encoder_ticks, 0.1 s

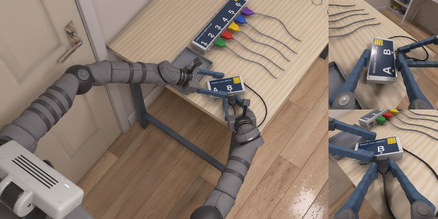R joints 49 7 -31 43 -118 50 -72, 791 -27 23, 54 67 -50, 78 -63 -1, 29. L joints 79 17 -119 49 9 12 -96, 810 46 48, 63 -60 -50, -68 -73 2, 69. Camera 56 -461 1588, 31 35 -89, 66 -74 -6
2602,2124,1700,2542,700,2619,1232,29,2952,2238,698,2608,2150,2185,954,69

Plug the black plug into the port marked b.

2596,2126,1698,2556,693,2615,1248,20,2945,2236,707,2603,2151,2172,952,59
